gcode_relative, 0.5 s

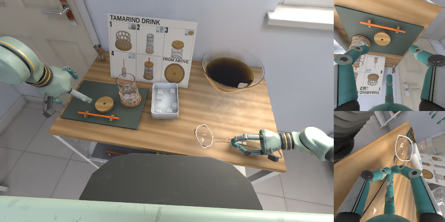R 366 -257 25, 11 90 -42, 88 10 46, 0, tips 0 -5 145, 12 7 145, -5 4 145. L 450 346 199, 42 4 -90, -53 82 -22, 100, tips 0 58 147, 50 -29 147, -50 -29 147. Base. Head 3 56. Camera 96 3 630, 56 3 -83, 5 -100 0

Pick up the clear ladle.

T1 G91 G1 X0.0 Y0.3 Z1.0 A0.0 B0.0 C0.0 S20.7
T1 M100 (thumb) 0.0 -1.1 2.1
T1 M100 (index) 1.0 0.5 1.0
T1 M100 (middle) -1.0 0.5 1.0
